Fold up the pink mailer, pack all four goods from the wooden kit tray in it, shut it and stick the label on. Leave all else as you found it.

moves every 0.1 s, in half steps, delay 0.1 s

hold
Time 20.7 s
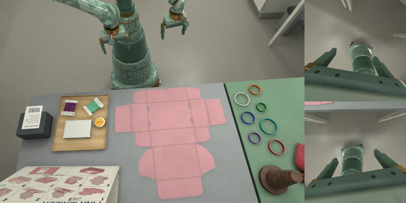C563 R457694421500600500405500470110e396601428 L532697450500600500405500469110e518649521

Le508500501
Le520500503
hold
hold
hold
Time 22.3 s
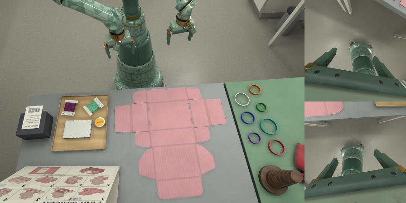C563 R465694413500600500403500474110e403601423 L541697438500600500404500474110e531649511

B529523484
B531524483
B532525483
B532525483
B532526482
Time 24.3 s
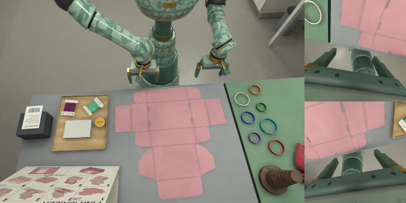C563 R493694374500600500400500493110e435601394 L573697384500600500400500492110e577649457

hold
hold
R504500501500502498500
R508498499501504496500
R514498498503508492500e502498498
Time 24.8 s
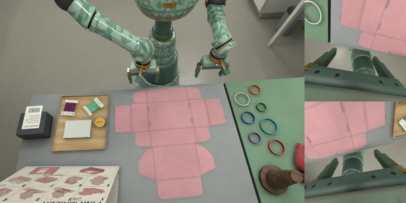C563 R494694374501600500400501494110e435601394 L573697384500600500400500492110e577649457

R523498497504514488500e504496497
R531496494504518484500e506496497
R537492491505522480500e504496497
R546488486505528476500e504496497
R553486483508534473500e506496497
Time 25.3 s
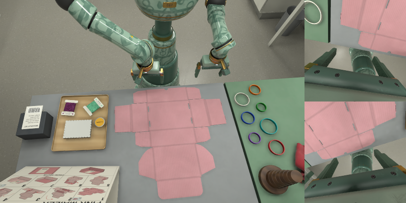C563 R501693372514599503401514509110e436600394 L573697384500600500400500492110e577649457

R560480475508538469500e509496495
R567474466509544465500e509494495
R572466457511550459500e509494495
R572454445512556455500e509494495
R569446430512562453500e509494495
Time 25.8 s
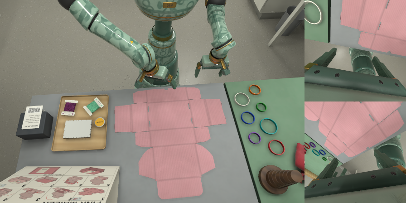C563 R520685363548588499425541552110e439598392 L573697384500600500400500492110e577649457

R567436416513566449500e513492494
R559426399513572445500e513492494
R547416383516578442500e513492494
R534406373516582438500e515494494
R523390370521588428500
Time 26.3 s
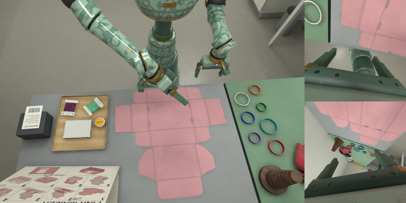C563 R534668339573563473488551585110e442597391 L573697384500600500400500492110e577649457

R516376379531590417500
R516372403542584407500
R519374432549572401500e513498496
R520382456553562398500e510496497
R516386470554554394500e513494496
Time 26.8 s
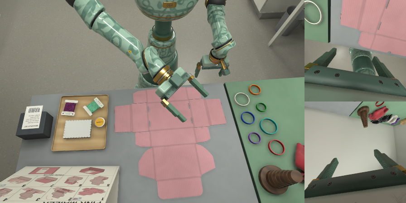C563 R540634313569522431572481567110e447593389 L573697384500600500400500492110e577649457

R509396477556548392500e510496497
R500406482556546390500e510496497
R490422485558546391500e512496498
R478444485560548391500e514498498
R468474486566550392500e516504498
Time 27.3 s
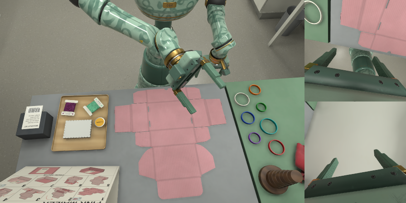C563 R539612308547508412527404506110e449592388 L573697384500600500400500492110e577649457

R459508491572556392500e518506498
R454534496573558401500e514506500
R447550501569562416500e512502500
R435554504565562436500e510498497
R421550504560562455500e506490497
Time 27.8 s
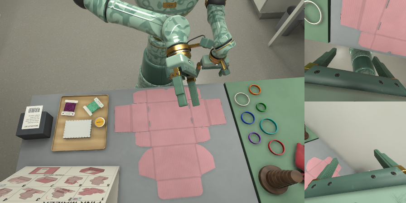C563 R527619306518537409446426460110e452593388 L573697384500600500400500492110e577649457

R409544504556558469500e499482496
R404536508553554479500e495478495
R409528517550548484500e491476495
R422520526548542488500e495478495
R433512532548538488500e497478496
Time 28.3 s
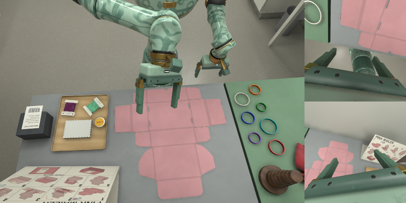C563 R503629309490577437412464469110e450588387 L573697384500600500400500492110e577649457

R445506537546534488500e496480498
R457500539542528487500e494478497
R467494538538524487500
R475492537536518486500
R479488536532516486500
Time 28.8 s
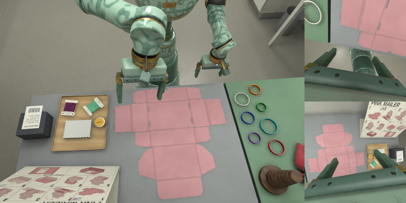C563 R493629318488594469403482482110e449584386 L573697384500600500400500492110e577649457

R484486532528512487500
R486486528526510489500
R491484523521508491500
R493484519517506490500
R496488518515504492500
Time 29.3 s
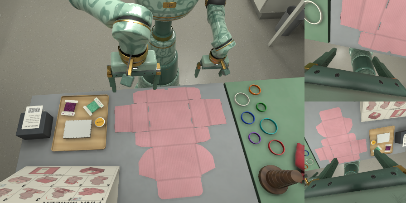C563 R489626325496600492401495488110e447581386 L573697384500600500400500492110e577649457

R496490514511502495500
R499492510508502497500
R499494506
R500498502502500498500
hold
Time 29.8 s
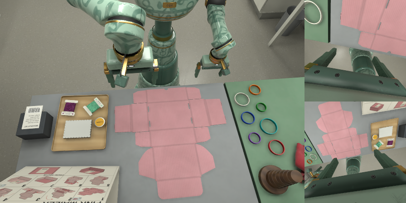C563 R489624327500600500400500490110e447579386 L573697384500600500400500492110e577649457

R500500502
hold
hold
L497496496
L486490484498504504500e504496486
L472478466495508505500e510492471
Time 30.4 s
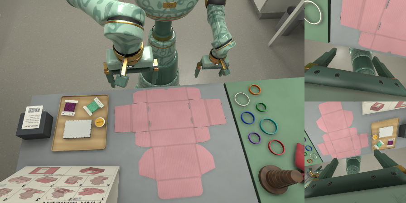C563 R489624327500600500401500490110e447579386 L572697383500600500400500492110e577649456

L458466446493510509500e514488453
L444454432491514511500e516484438
L437442425490516513500e522476424
L431430425491518511500e525464414
L435422425493520509500e528452405
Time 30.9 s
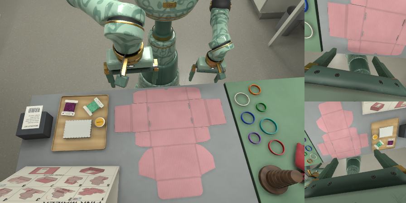C563 R489624327500600500401500490110e447579386 L559686367491599493400492504110e582643439

L442416430495520507500e531440401
L454414438499516504500e535428400
L469414444502512500500e537416404
L490416450504508497500e538408410
L508414455507502495500e536398420
